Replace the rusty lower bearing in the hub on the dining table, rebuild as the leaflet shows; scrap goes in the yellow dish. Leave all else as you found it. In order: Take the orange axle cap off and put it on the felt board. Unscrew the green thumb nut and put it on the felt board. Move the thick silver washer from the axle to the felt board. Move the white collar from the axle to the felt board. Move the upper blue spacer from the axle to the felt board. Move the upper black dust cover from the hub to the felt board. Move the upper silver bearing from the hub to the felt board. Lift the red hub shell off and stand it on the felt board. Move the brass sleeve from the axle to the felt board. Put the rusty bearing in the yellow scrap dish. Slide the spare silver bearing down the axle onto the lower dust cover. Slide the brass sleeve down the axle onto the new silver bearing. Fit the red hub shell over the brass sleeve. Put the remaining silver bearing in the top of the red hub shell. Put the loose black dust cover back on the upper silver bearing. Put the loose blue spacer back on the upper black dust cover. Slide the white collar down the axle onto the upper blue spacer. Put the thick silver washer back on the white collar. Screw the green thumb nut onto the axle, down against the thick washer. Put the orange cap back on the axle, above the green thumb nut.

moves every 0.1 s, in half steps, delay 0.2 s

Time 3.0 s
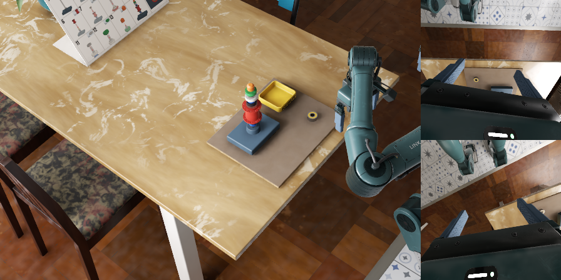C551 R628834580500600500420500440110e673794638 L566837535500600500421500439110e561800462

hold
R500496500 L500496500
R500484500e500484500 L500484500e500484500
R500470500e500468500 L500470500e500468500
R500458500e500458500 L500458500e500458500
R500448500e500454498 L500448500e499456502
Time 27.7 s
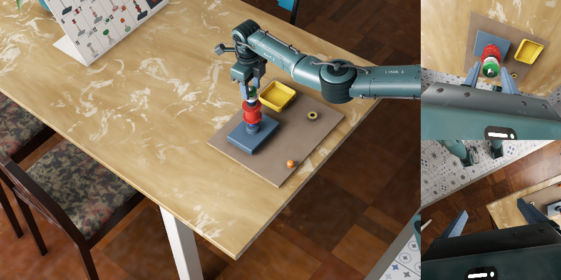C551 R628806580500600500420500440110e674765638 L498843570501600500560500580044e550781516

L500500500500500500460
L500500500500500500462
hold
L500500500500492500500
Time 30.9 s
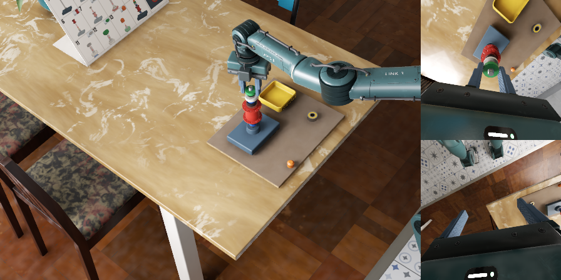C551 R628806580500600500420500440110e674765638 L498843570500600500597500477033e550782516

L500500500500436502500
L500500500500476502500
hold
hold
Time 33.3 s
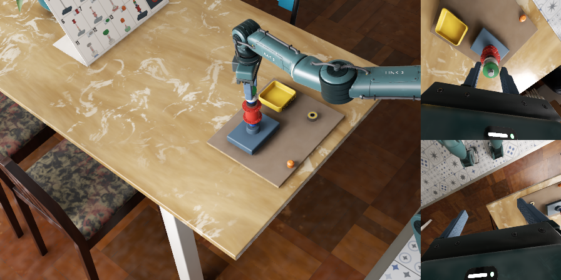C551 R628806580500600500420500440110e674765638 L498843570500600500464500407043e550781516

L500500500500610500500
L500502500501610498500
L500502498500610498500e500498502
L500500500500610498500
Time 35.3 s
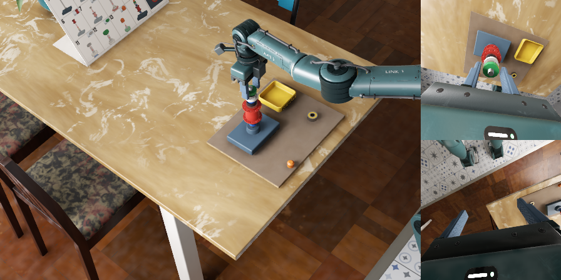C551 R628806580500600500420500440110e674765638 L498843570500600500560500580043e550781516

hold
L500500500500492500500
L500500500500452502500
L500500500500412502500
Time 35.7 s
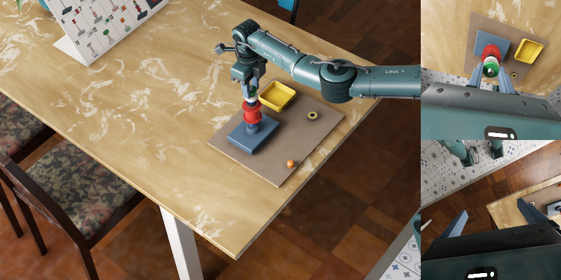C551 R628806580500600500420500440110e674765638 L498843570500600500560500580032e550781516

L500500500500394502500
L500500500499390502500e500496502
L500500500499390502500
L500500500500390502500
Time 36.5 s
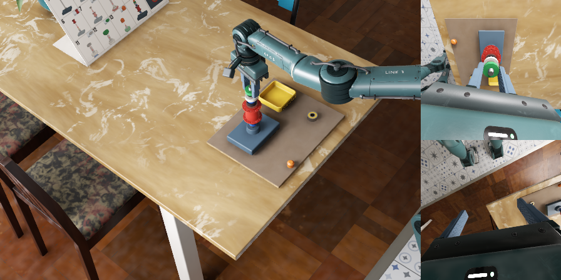C551 R628806580500600500420500440110e674765638 L498842570500600500433500574032e550781516

L500500500500390502500
L500500500500390502500
L500500500500390502500e498496500
L500500500499390502500
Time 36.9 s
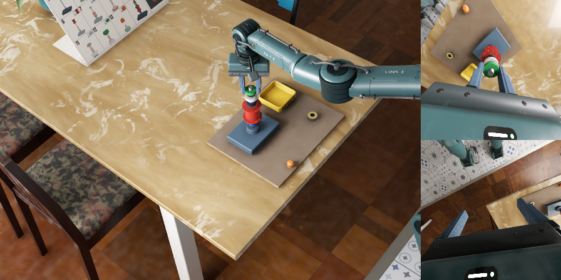C551 R628806580500600500420500440110e674765638 L498842570500600500400500500031e550781516

L500500500499390502500
L500500500499390502500
L500500500499390502500
L500500500499388504500e498498499
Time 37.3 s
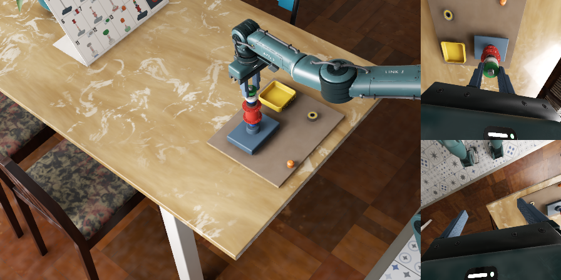C551 R628806580500600500420500440110e674765638 L498842570501600500432501426031e550781516

L500500500497388503500
L500500500497390503500
L500500500497390503500
L500500500499390502500e500496498
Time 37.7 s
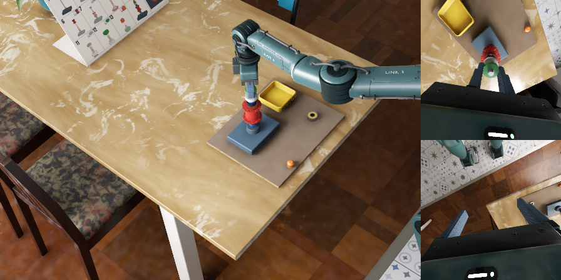C551 R628806580500600500420500440110e674764638 L498842570501600501509501400031e550781516

L500500500499390502500
L500500500499390502500
L500500500499390502500
L500500500499388502500
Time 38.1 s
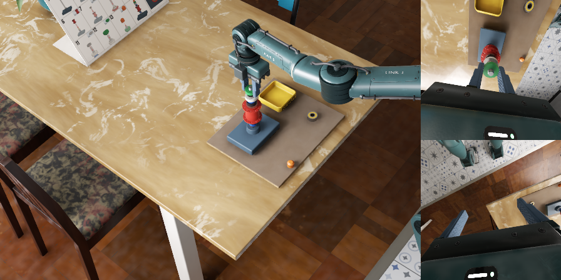C551 R628806580500600500420500440110e674765638 L498842570500600500579500439031e550781516

L500500500499388502500e500496500
L500500500499398502500
L500500500499436502500
hold
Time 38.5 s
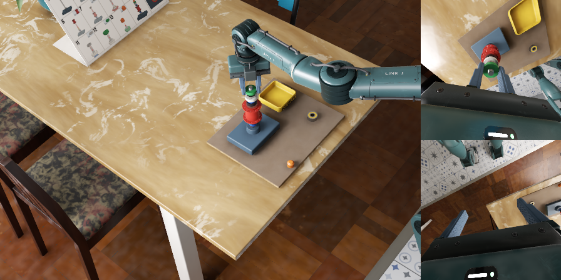C551 R628806580500600500420500440110e674765638 L498842570501600500598499518031e550782516

L500500500499496502500
hold
hold
L500500500499500502513
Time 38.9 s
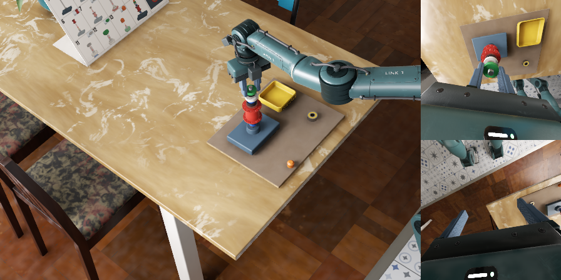C551 R628806580500600500420500440110e674765638 L498842570501600501589499545031e550782516

hold
hold
hold
L500498500500508500500
L500498500500546500500
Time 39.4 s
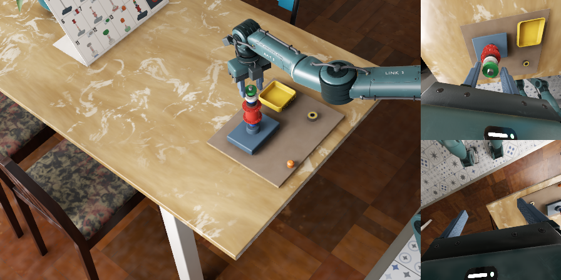C551 R628806580500600500420500440110e674765638 L498842570500600500589500545044e550782516

L500500500500588498500
L500502500500606498500
L500500500500610498500e500494500
L500500500500610498500
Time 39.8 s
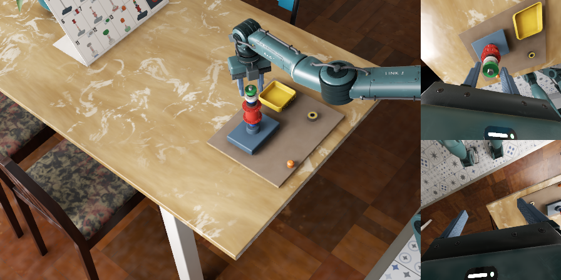C551 R628806580500600500420500440110e674765638 L498842570500600500599500513044e550782516

L500498500501610498500
L500500500501610498500
L500502498500610498500
L500502500500610498500e500494502
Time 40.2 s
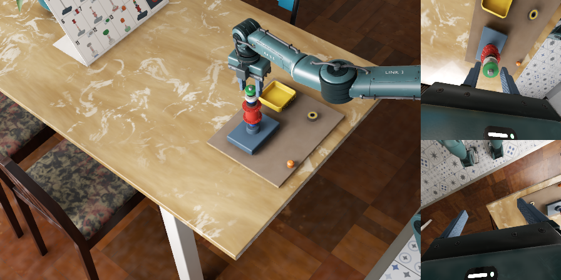C551 R628806580500600500420500440110e674765638 L498842570500600500577500436044e550781516

L500500502501610498500
L498498500501610498500
L500500498500610498500
L500500500500612500500
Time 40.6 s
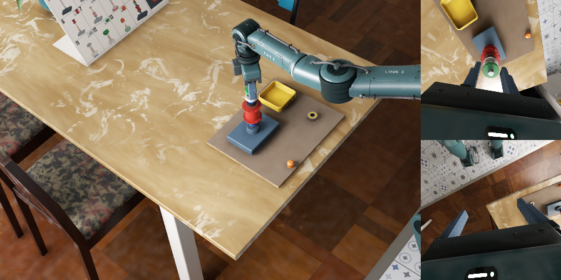C551 R628806580500600500420500440110e674765638 L498842570500600500505500400044e550781516

L500500500500612500500
L500500500500610498500e500496502
L500500500500610498500
L500500500501610498500
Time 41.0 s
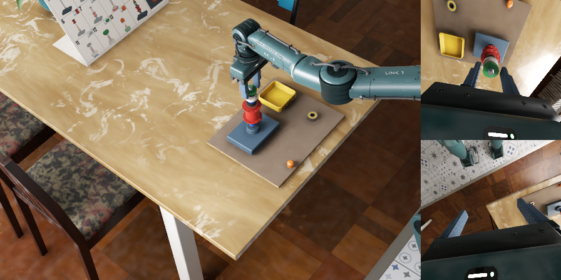C551 R628806580500600500420500440110e674765638 L498842570500600500429500430044e550782516

L500502500500610498500
L500500500500610498500e500496502
L500500500500610498500
L500498500501610498500
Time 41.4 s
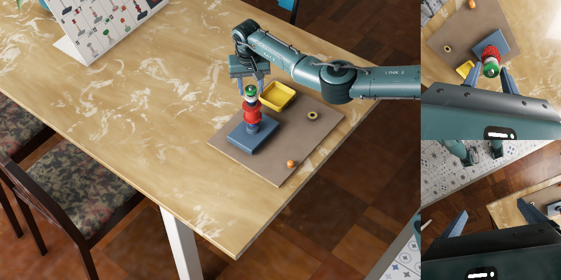C551 R628806580500600500420500440110e674765638 L498842570500600500400500505044e550781516

L500500500501610498500
L500500500500610500500
L500500500500610500500e499492496
L500500500500610498500
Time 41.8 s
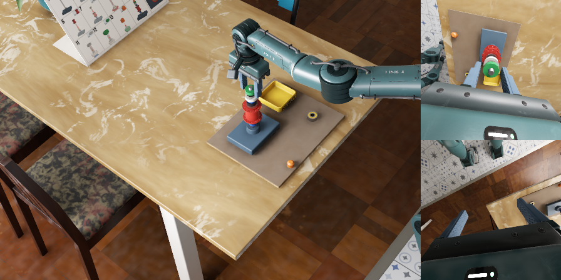C551 R628806580500600500420500440110e674765638 L498842570501600500436500577044e550781516

L500500500500610498500
L500500500501610498500
L500500500501602498500
L500500500500564500500
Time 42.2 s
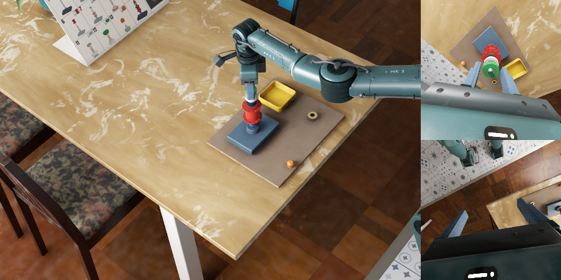C551 R628806580500600500420500440110e674765638 L498842570500600500514500599044e550781516

L500500500500524500500
hold
hold
L500500500500498500460
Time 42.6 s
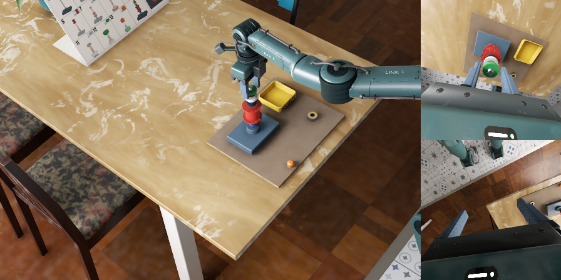C551 R628806580500600500420500440110e674765638 L498842570500600500560500580044e550781516

L500500500500500500460
L500500500500500500460
hold
L500500500500492500500
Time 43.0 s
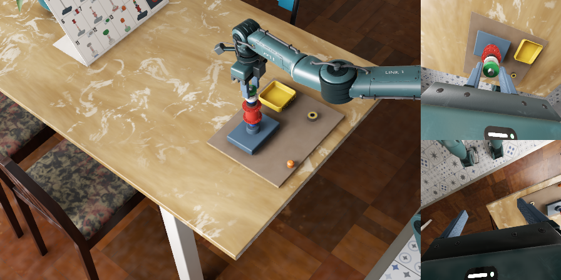C551 R628806580500600500420500440110e674765638 L498842570500600500559500580034e550781516

L500500500500454500500
L500500500499412502500e500492500
L500500500499394502500
L500500500499390502500
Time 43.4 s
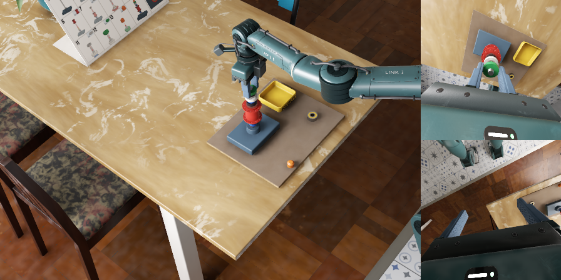C551 R628806580500600500420500440110e674765638 L498842570501600500547500588033e550781516

L500500500499390502500
L500500500499390502500
L500500500499390502500
L500500500499390502500e499496504
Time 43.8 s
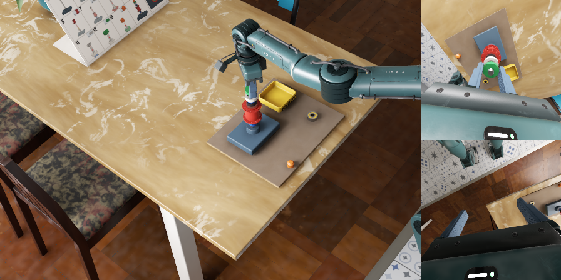C551 R628806580500600500420500440110e674765638 L498842570500600500468500595033e550781516

L500500500499390502500
L500500500499388502500
L500500500500388502500
L500500500500390502500
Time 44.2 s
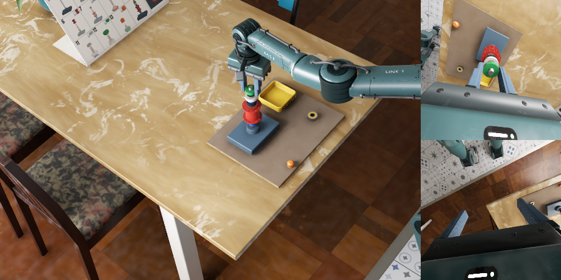C551 R628806580500600500420500440110e674764638 L498842570500600500409500541033e550781516

L500500500500390502500e498496500
L500500500499390502500
L500500500499390502500
L500500500499390504500
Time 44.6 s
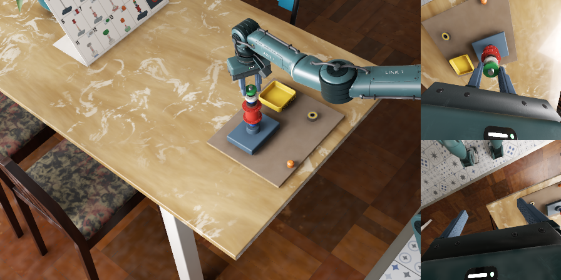C551 R628806580500600500420500440110e674765638 L498842570501600500409501459033e550781516

L500500500499388504500
L500500500497390503500e502494500
L500500500497390503500
L500500500499390502500
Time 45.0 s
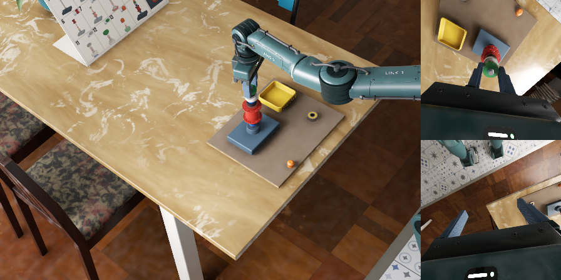C551 R628806580500600500420500440110e674765638 L498842570501600501469501405033e550782516

L502500500498390500500
L502500500498388500500
L500500500499388502500e500494500
L500500500499390502500
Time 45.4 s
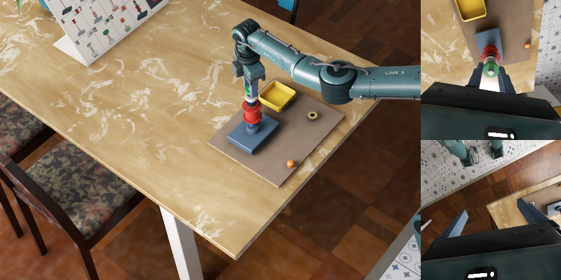C551 R628806580500600500420500440110e674765638 L498842570500600501549500413033e550781516

L500500500498390500500
L500500500499390502500
L500500500499390502500
L500500500500396502500
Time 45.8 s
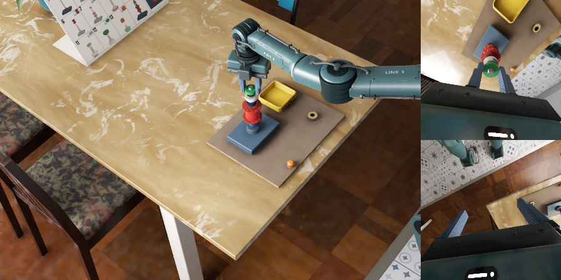C551 R628806580500600500420500440110e674765638 L498842570501600500597499477033e550781516

L500500500500434502500
hold
hold
hold
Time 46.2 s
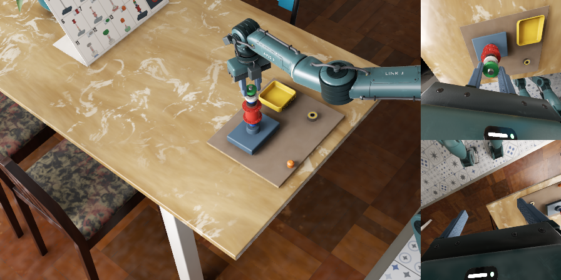C551 R628806580500600500420500440110e674765638 L498842570501600500590499544033e550782516

L500500500499500502510
hold
hold
L500500500500500500500
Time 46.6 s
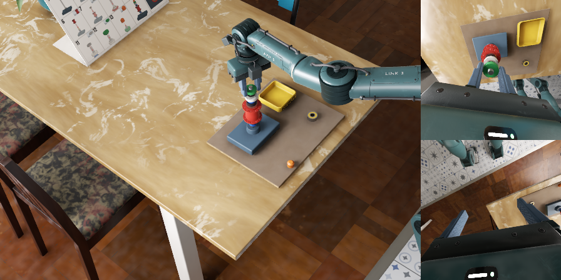C551 R628806580500600500420500440110e674765638 L498842570501600500589499546037e550782516

L500500500500524500500
L500500500500570498500e500494502
L500500500501600498500
L499500502501608498500
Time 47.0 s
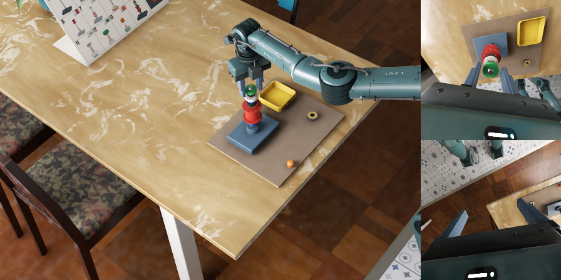C551 R628806580500600500420500440110e674765638 L498842570500600500592500540043e550782516

L500502500500610498500
L500500500500610498500e500494500
L500500500501610498500
L500498500501610498500
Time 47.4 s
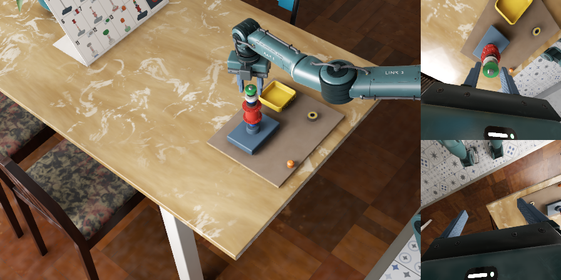C551 R628806580500600500420500440110e674765638 L498842570500600500593499463043e550782516

L500500498500610498500
L500500500500610498500
L500500502501612498500
L500500500501612498500e500494498
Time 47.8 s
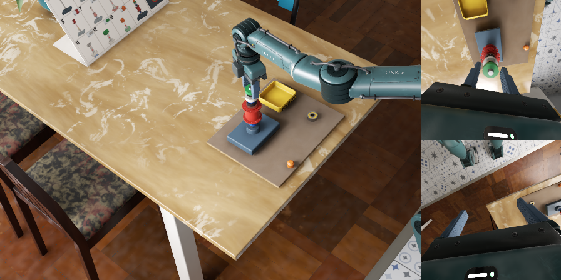C551 R628806580500600500420500440110e674765638 L498842570500600500535500406043e550781516

L500500498500610498500
L500500500500610500500
L500500502501610498500
L500500500500610498500
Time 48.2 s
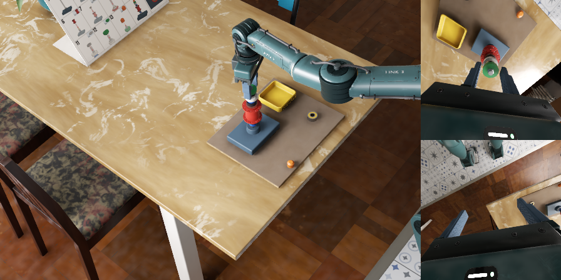C551 R628806580500600500420500440110e674765638 L498842570500600500454500411043e550781516

L500500500500610498500e502494500
L500500500500610498500
L498500500500610498500
L500502500501610498500
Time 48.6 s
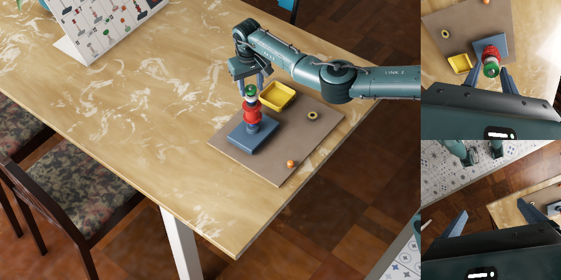C551 R628806580500600500420500440110e674765638 L498842570500600500403500474043e550781516

L500500500501610498500
L500500498500610500500e499496496
L500500500500610500500
L500500500500610498500
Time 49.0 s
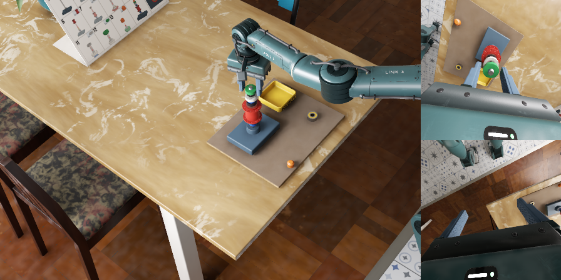C551 R628806580500600500420500440110e674765638 L498842570501600500415501553043e550781516

L500500500500610498500
L500500500501610498500
L500500500501610498500e500494498
L500500500500610498500
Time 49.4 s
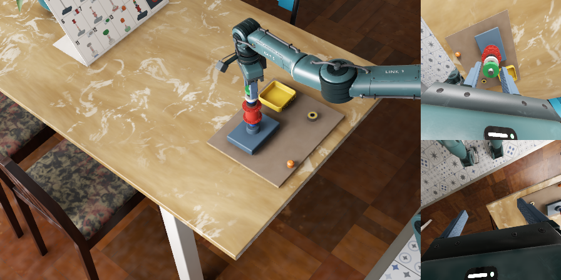C551 R628806580500600500420500440110e674765638 L498842570500600500482500598043e550781516

L500500500500586500500
L500500500500542500500
hold
hold
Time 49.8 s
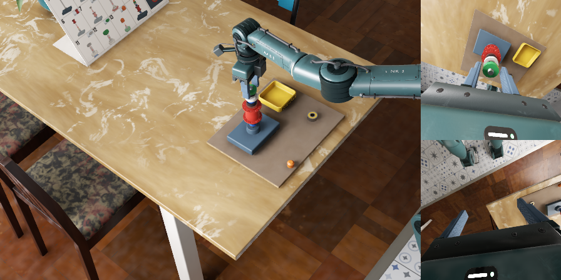C551 R628806580500600500420500440110e674765638 L498842570500600500555500583043e550780516

hold
L500500500500500500460
L500500500500500500460
L500500500500500500463
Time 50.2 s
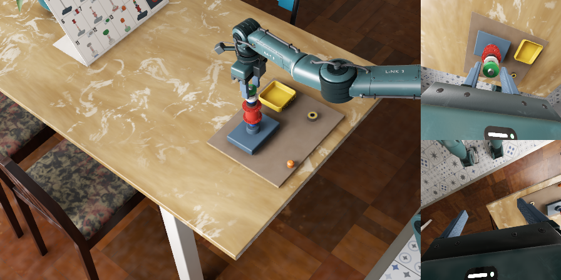C551 R628806580500600500420500440110e674765638 L498842570500600500559500581042e550780516

hold
L500500500500476500500
L500500500500436500500
L500500500500406502500
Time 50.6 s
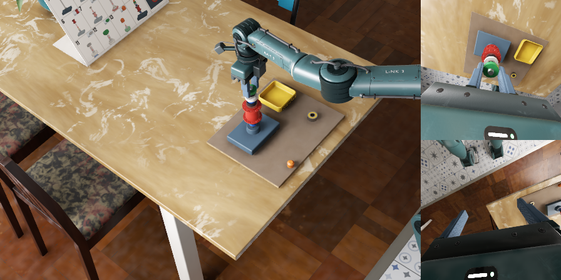C551 R628806580500600500420500440110e674765638 L498842570500600500557500582032e550780516

L500500500500398502500e500498498
L500500500500398502500
L500500500499396502500
L500500500499396502500
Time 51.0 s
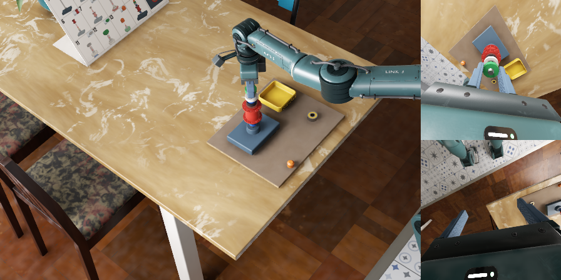C551 R628806580500600500420500440110e674764638 L498842570500600500493500600032e550781516

L500500500500396502500e498496500
L500500500500396502500
L500500500500398502500
L500500500500398502500
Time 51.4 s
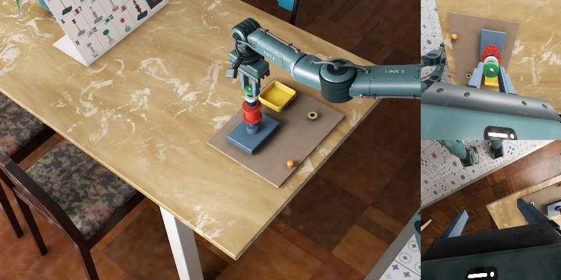C551 R628806580500600500420500440110e674765638 L498842570500600500425500566032e550781516

L500500500500396502500
L500500500499396502500e500496500
L500500500499396502500
L500500500499396502500
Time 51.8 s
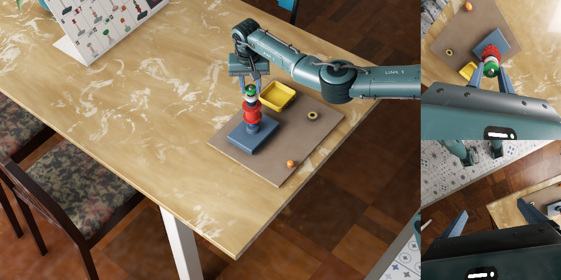C551 R628806580500600500420500440110e674765638 L498842570501600500400501494032e550781516

L500500500499398502500
L500500500499398502500
L500500500499396502500e500496500
L500500500499396502500
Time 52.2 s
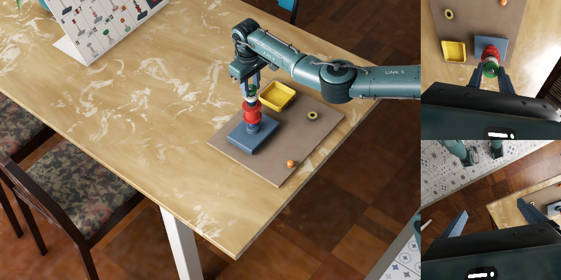C551 R628806580500600500420500440110e674765638 L498842570501600500433501426032e550781516

L500500500499396502500
L500500500499396502500
L500500500499396502500
L500500500498398500500e502494501
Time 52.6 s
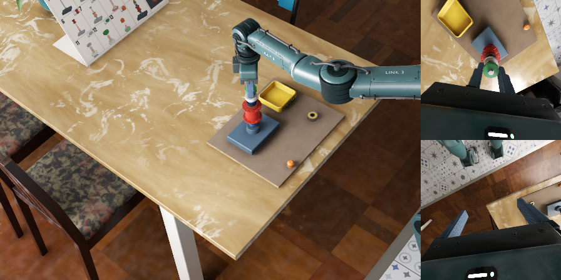C551 R628806580500600500420500440110e674765638 L498842570500600500505500400032e550781516

L500500500500398500500
L500498500500420500500
L500496500500460500500
L500496500
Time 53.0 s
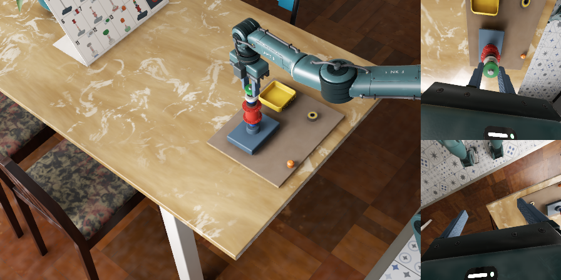C551 R628806580500600500420500440110e674765638 L498842570501600500572500430032e550781516

L500496500
L500496500
hold
hold
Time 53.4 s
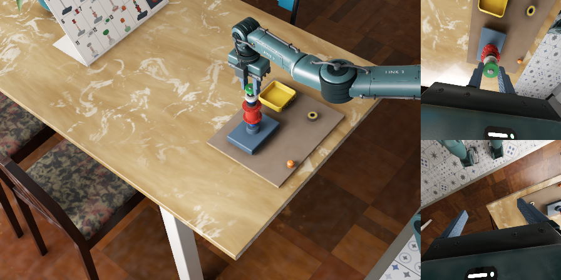C551 R628806580500600500420500440110e674765638 L498841570501600500578500438032e550781516

hold
L500492500
L500482500
L500470500500498500500
L502462500500500500500
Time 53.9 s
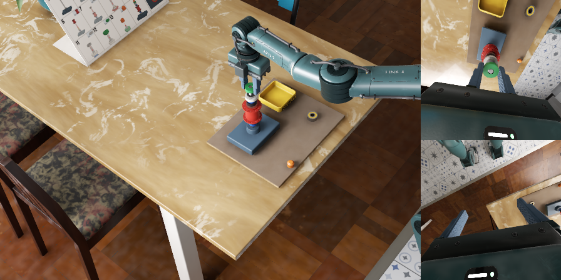C551 R628806580500600500420500440110e674765638 L498839570501600500578500438032e550780516

L511466503500514500500
L525474508500530500500
L541484516500548500500
L555494521500562498500
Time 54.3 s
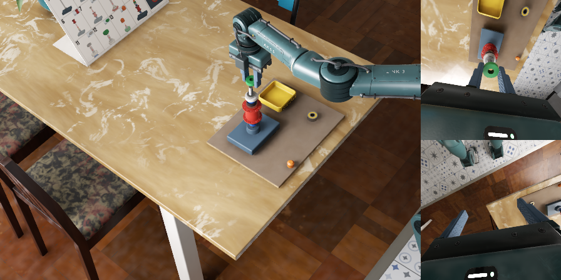C551 R628806580500600500420500440110e674765638 L500832571500600500574500432032e549778514

L562506524500572498500e498496484
L564516525500574498500
L564534523500574498500
L562554524500570498500
